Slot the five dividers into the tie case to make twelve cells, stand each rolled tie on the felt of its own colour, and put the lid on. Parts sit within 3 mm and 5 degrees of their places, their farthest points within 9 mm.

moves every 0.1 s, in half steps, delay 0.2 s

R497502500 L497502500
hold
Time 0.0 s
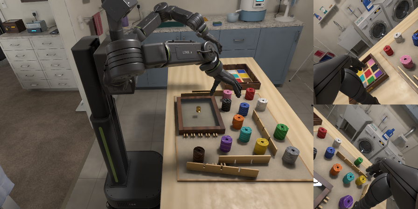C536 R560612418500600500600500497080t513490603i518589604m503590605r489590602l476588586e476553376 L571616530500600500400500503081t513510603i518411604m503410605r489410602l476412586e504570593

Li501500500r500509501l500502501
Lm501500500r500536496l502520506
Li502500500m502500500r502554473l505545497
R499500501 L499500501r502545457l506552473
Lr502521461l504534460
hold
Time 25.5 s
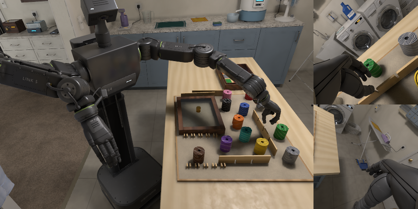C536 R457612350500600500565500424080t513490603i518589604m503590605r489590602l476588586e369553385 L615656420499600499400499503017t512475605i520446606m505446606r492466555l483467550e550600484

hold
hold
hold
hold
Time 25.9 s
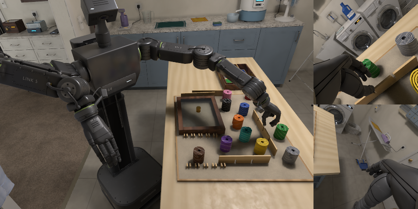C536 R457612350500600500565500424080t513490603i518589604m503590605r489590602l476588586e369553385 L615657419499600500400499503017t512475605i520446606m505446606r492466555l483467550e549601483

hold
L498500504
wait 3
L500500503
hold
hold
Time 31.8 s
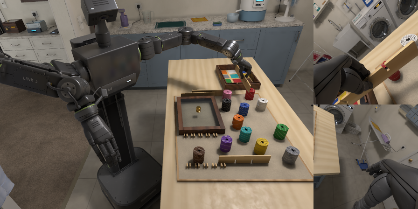C536 R457612350500600500565500424080t513490603i518589604m503590605r489590602l476588586e369554385 L617647516502600503400502499000t512467605i521455606m505454605r491464547l482465543e532599564

L500508656503498500500
L500514653
L501528636503498497500
L500542615503498497500
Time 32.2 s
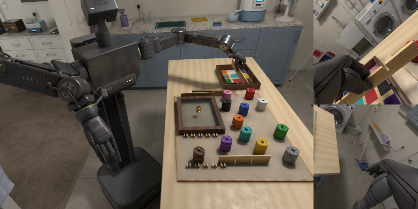C536 R457612351500600500565500424080t513490603i518589604m503590605r489590602l476588586e370553385 L617647539502600504400502498000t512467605i521455606m505454605r491464547l482465543e524602571

L499548578
L498546545
L498534521501498499500
hold
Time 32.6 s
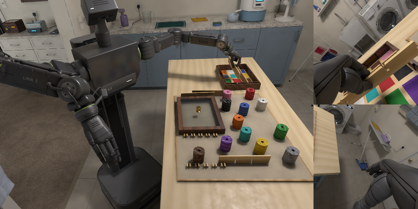C536 R457612351500600500565500424080t513490603i518589604m503590605r489590602l476588586e370553385 L617652555503600505400503498000t512467605i521455606m505454605r491464547l482465543e521603573

hold
hold
hold
hold
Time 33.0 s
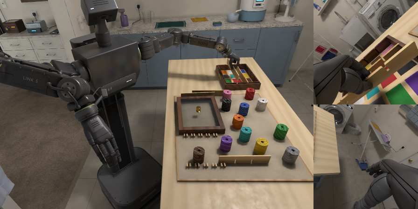C536 R457612351500600500565500424080t513490603i518589604m503590605r489590602l476588586e370553385 L617656557504600505400504497000t512467605i521455606m505454605r491464547l482465543e521603573

hold
hold
L499502499
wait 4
L500504500e501508499
L500508500499500501500
L500510500
L500510500
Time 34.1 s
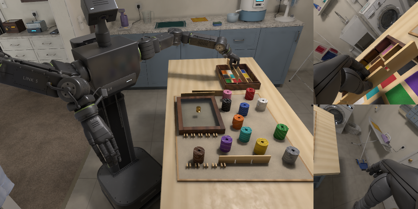C536 R457612351500600500565500424080t513490603i518589604m503590605r489590602l476588586e370553385 L617656557504600506400504497000t512467605i521455606m505454605r491464547l482465543e521603573

L500508500
L497508500
L497508500
L497508500t504487495
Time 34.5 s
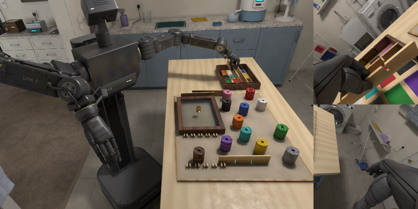C536 R457612351500600500565500424080t513490603i518589604m503590605r489590602l476588586e370553385 L618658557503600505400503497000t512467605i521455606m505454605r491464547l482465543e521604573

L499510501
L499510501
hold
hold
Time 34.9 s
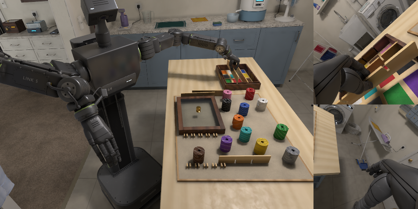C536 R457612351500600500565500424080t513490603i518589604m503590605r489590602l476588586e370553385 L618659557503600505400503497000t513467604i521455606m505454605r491464547l482465543e521604573

hold
hold
Lt504480492i497510496m499510495r500500501
Lt505471484i496515493m499515491
L500504500499500501500t505470484
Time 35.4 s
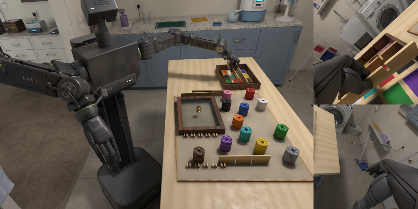C536 R457612350500600500565500424080t513490603i518589604m503590605r489590602l476588586e370553385 L617659557503600505400503497000t513467604i521455606m505454605r491464547l482465543e521604573

Li497516493r500499499
L499508501497500500500
L499510501
L499514501
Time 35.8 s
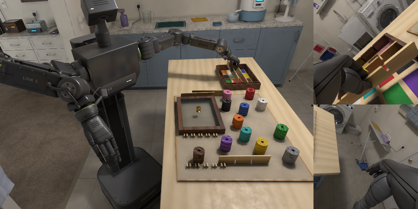C536 R457612351500600500565500424080t513490603i518589604m503590605r489590602l476588586e370553385 L618660557503600504400503497000t512466604i521455606m505454605r491464547l482465543e522604573

L499514501
L499512501
hold
hold
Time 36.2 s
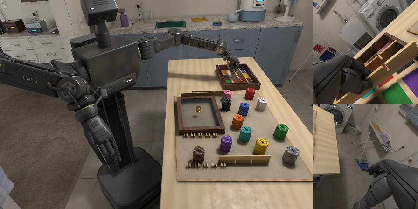C536 R457612350500600500565500424080t513490603i518589604m503590605r489590602l476588586e370553385 L618661557503600504400503497000t513467604i523456606m505454605r491464547l482465543e521604573

hold
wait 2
L500504503
Li492516492
L500508503
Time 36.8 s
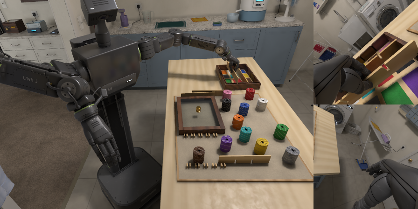C536 R457612351500600500565500424080t513490603i518589604m503590605r489590602l476588586e370553385 L618661557503600503400503497000t513467604i523456606m505454605r491464547l482465543e522604573

L499512501503500500500
L499514501
L499514501
hold
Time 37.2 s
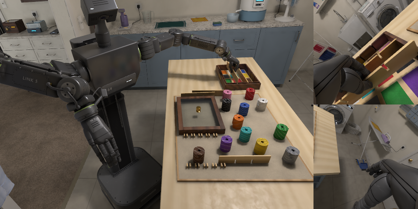C536 R457612350500600500565500424080t513490603i518589604m503590605r489590602l476588586e369553385 L618662557503600504400503497000t513466604i522456606m505454605r491464547l482465543e522604572

hold
hold
hold
L499502501
L499502499
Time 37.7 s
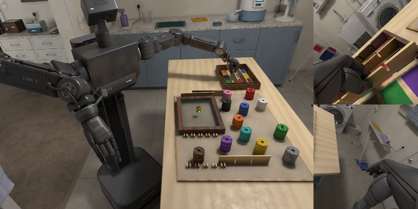C536 R457612350500600500565500424080t513490603i518589604m503590605r489590602l476588586e369553385 L618663557503600505400503497000t513466604i522456606m505454605r491464547l482465543e522604572

L497502497500500497500
L497504497
L499506499499500499500
L499508499t506471484i494517491m499514492
L500512500497500500500
L500512500
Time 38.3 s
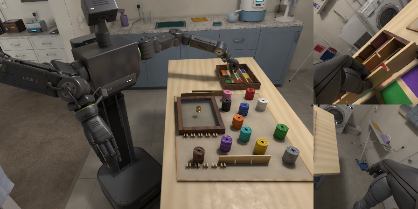C536 R457612350500600500565500424080t513490603i518589604m503590605r489590602l476588586e370553385 L617664557504600505400504497000t512466604i522456606m505454605r491464547l482465543e522604572

L499514501
L499516501m497513493
L499518501
L499518501
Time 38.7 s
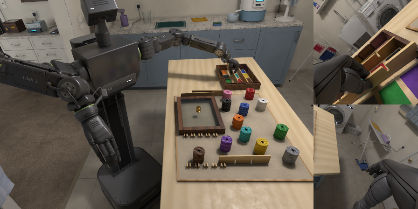C536 R457612351500600500565500424080t513490603i518589604m503590605r489590602l476588586e370553385 L617665557504600504400504497000t512466604i519455605m507454605r491464547l482465543e522604572

L499518501i497517492m501515492
L499518501
L499520501
L499520501
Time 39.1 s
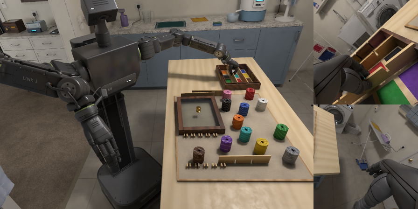C536 R457612350500600500565500424080t513490603i518589604m503590605r489590602l476588586e369553385 L617667557504600504400504497000t512466604i519455605m502454605r491464547l482465543e522604572

L499520501
hold
hold
L500502500
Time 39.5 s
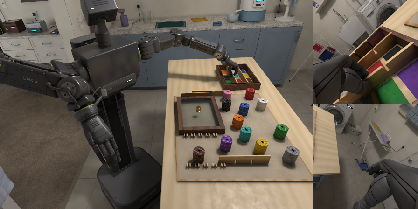C536 R457612350500600500565500424080t513490603i518589604m503590605r489590602l476588586e370553385 L617669557504600504400504497000t512466604i518455606m507454605r491464547l482465543e523604571

hold
hold
hold
hold
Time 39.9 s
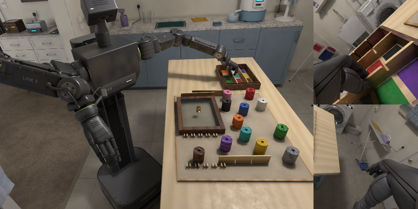C536 R457612351500600500565500424080t513490603i518589604m503590605r489590602l476588586e370553385 L617669557504600504400504497000t512466604i518455606m507454605r491464547l482465543e523604571

hold
L500502500t504477488i499514493m498512493
L500500500t501491497i500505498m499505498
Lt500501500i499499500m499500500
L499498499i499498500m499499500
L499486499t500501500i499498500m500498500
L497468497t500501500i499498500m500497500
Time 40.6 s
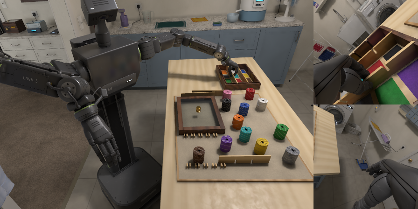C536 R457612351500600500565500424080t513490603i518589604m503590605r489590602l476588586e370553385 L618669557504600504400504497002t512468605i518454606m507453606r491464547l482465543e523604571

L498438486t500504500i500494500m500495500r500500501l500500501
L494416467500502500500t500507500i500493500m499494500r500502503
L490410439500514500500t500505500i501495500r500503504l500502504
L485420407500530500500r500501503l500501503
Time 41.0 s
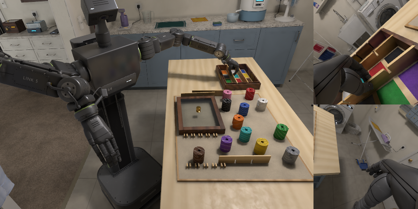C536 R457612351500600500565500424080t513490603i518589604m503590605r489590602l476588586e370553385 L617665556504600504400504497007t512470605i518451606m507450606r492464547l482465543e522604572

L482444380501540501500i502500500m499500500r500500502l501502503
L478466359500546503500i501500500m499500500r500500502l501501502e517498486
L476484348500546503500l501501502
L476494342500548503500r500500502
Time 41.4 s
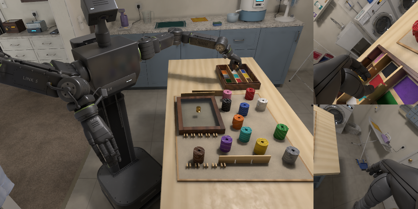C536 R457612351500600500565500424080t513490603i518589604m503590605r489590602l476588586e370553385 L616652543504600504401504510016t512475605i519447606m506446606r492466551l482467547e522602572

L475498341499548501500r500500502l500500501
L475500341499548501500l500500501
L473500339497546503500r500500502
L475502341498546504500
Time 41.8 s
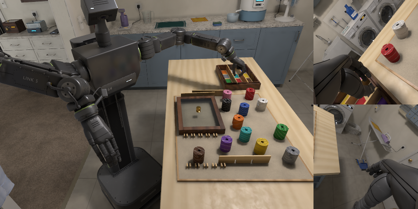C536 R457612350500600500565500424080t513490603i518589604m503590605r489590602l476588586e370553384 L612651519504600503406503534016t512475605i519446606m505446606r492466554l482468549e528601568

L475502338498546504500l500499501
L475502341500546503500
L475502341499548501500
L475500341499548501500
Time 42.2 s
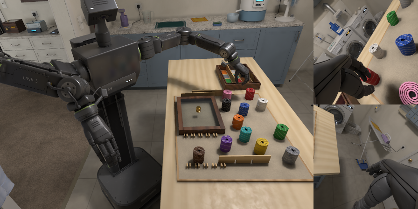C536 R457612350500600500565500424080t513490603i518589604m503590605r489590602l476588586e370553384 L609651495502600502417501556016t512475605i519446606m505446606r492466555l482467550e537598558

L473500339499548501500
L475500341499546501500t500501500i501499500m500499500
Re501500501 L475500341499546501500e551486387
L475500341499546501500e545486381
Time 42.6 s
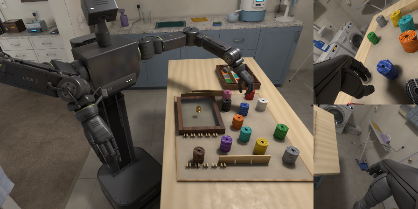C536 R457612350500600500565500424080t513490603i518589604m503590605r489590602l476588586e370553384 L605651471502600502433500575016t512475605i519446606m505446606r492466555l482467550e546596545

L475502341499544501500e540488373
L476504342499540501500
L477510352499538501500
L479518369499538501500
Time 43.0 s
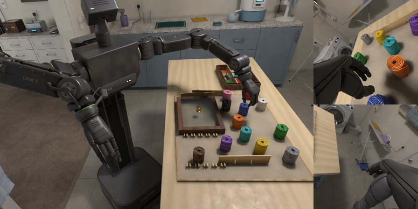C536 R457612350500600500565500424080t513490603i518589604m503590605r489590602l476588586e370553385 L602651449501600501450499587018t512476605i520446606m505445606r492466555l482467550e551595531

L482526405499536501500
L488530437497532500500
L491524467497524500500
hold
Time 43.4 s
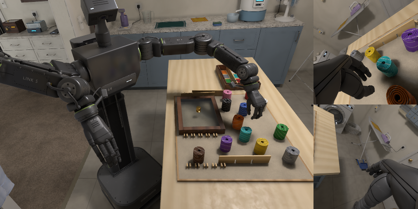C536 R457612350500600500565500424080t513490603i518589604m503590605r489590602l476588586e370553385 L599653428500600501469499595018t512476605i520446606m505445606r492466555l482467550e554597512

hold
hold
hold
hold
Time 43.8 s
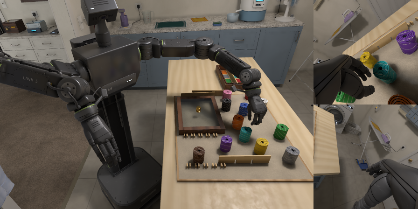C536 R457612350500600500565500424080t513490603i518589604m503590605r489590602l476588586e369553385 L598656424500600500479500598018t512476605i520446606m505445606r492466555l482467550e554599508

hold
hold
L500500503
hold
hold
L498500504
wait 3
L499502501
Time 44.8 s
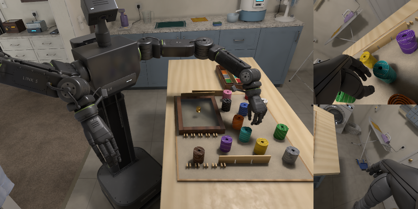C536 R457612350500600500565500424080t513490603i518589604m503590605r489590602l476588586e370553385 L598656424500600500479500598018t512476605i520446606m505445606r492466555l482467550e554599508

B500500495
B501501482
B501501463
B502502447
B502502438
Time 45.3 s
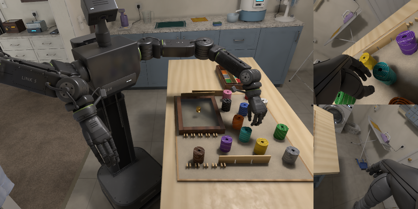C536 R453612350500600500563500422080t513490603i518589604m503590605r489590602l476588586e365553388 L597656419500600500482500598018t512476605i520446606m505445606r492466555l482467550e556599502

B502502437
B501501444
B501501458
B501501478
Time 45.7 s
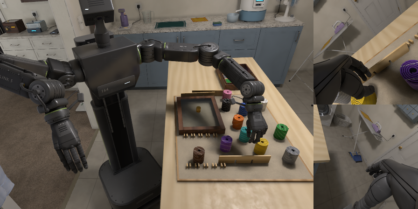C536 R430612347500600500548500412080t513490603i518589604m503590605r489590602l476588586e349553399 L583656391500600500499500600018t512476605i520446606m505445606r492466555l482467550e557599479

hold
hold
hold
hold
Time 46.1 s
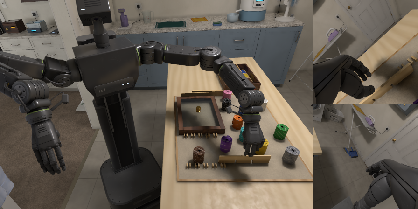C536 R422612347500600500543500410080t513490603i518589604m503590605r489590602l476588586e346553402 L578656382500600500505500600018t512476605i520446606m505445606r492466555l482467550e557599474

hold
hold
hold
L503512506
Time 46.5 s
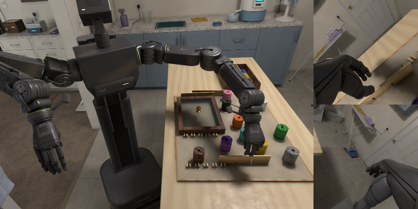C536 R422612347500600500543500410080t513490603i518589604m503590605r489590602l476588586e346553402 L578656382500600500505500600018t512476605i520446606m505445606r492466555l482467550e557599474

L503524509
L505542512
L504554510
L503558509
L500552506t500497500i500504500m500503500
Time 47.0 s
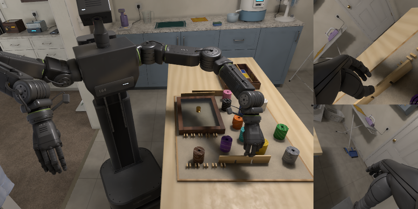C536 R422612347500600500543500410080t513490603i518589604m503590605r489590602l476588586e346553402 L578660383500600500505500600018t512476605i520446606m505445606r492466555l482467550e557602474

L498544504t500494500i500506500m500506500
L500532503i500507500
L499522501t500495500i499507500m500506500
L499512501t500495500i499507500m500506500
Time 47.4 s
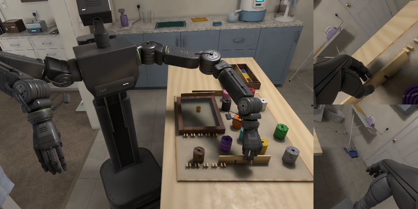C536 R422612347500600500543500410080t513490603i518589604m503590605r489590602l476588586e346553402 L579667384500600500505500600011t512473605i520450606m505449606r492466555l482467550e556605474

Lt500495500i500506500m500506500
Lt501498499i500504499m500501499
Lt501493497i499504498m500502498r500500499l500500499
Lt502488495i498506497m500503497r500500497l500500498
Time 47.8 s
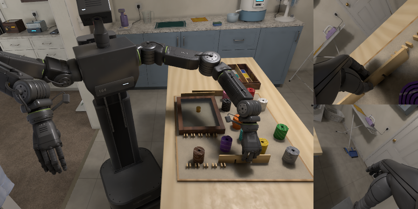C536 R422612347500600500543500410080t513490603i518589604m503590605r489590602l476588586e346553402 L579669384500600500505500600002t512470605i521455606m505455606r492466555l482467550e556606473

Ll501500498
Lt501490497m500504498l501500498
Lr500500498l501499498
Lm499505498r500500498
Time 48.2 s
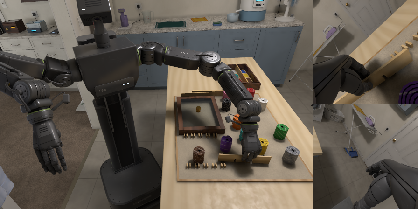C536 R422612347500600500543500410080t513490603i518589604m503590605r489590602l476588586e346553402 L579669384500600500505500600001t512468604i520455606m506454605r492466553l482467548e556606473

L499500501
L497500500r500500498l500500498
hold
hold
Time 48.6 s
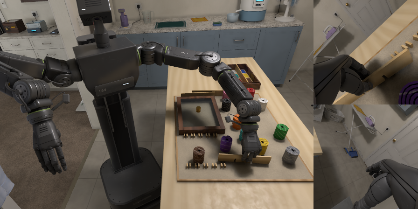C536 R422612347500600500543500410080t513490603i518589604m503590605r489590602l476588586e346553402 L579669384500600500505500600001t512468604i520456606m505454605r492466551l483466546e556606473

L499500501t502490497m500504498r500500498l500500498
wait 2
L499484501
L500466503r500499499l500499499
L501436504
